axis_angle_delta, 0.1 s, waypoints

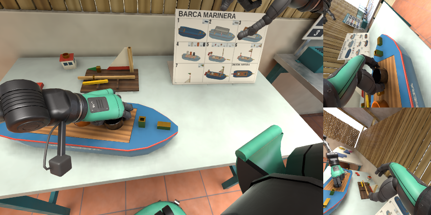R 364 -393 342, 32 59 -74, 66 42 62, 61, tips 15 8 125, 24 84 125, 7 85 125, -10 40 66, -21 39 60. L 408 -82 100, 40 -13 -91, 16 98 -7, 45, tips 15 -13 124, 23 -73 125, 6 -73 125, -10 -42 56, -22 -41 51. Base. Head -32 43. Camera 135 -44 465, 51 -38 -77, -52 -85 8

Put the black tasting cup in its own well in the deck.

right position: 0.0 0.0 0.0; rotation: 0.80 -0.35 0.48 0.3; thumb: 0.0 -0.1 0.0; index: 0.0 0.0 0.0; ring: 0.0 0.0 0.0; little: 0.0 0.0 0.0
left position: 0.0 0.0 0.0; rotation: 0.92 -0.12 0.38 0.5; gripper: 3.0; thumb: 0.0 -1.6 -0.2; index: -0.1 0.8 -0.1; middle: 0.0 0.8 -0.2; ring: 0.0 -0.1 0.0; little: 0.1 0.1 0.1
base: 0.0 0.0 0.0
head: 0.1 0.0
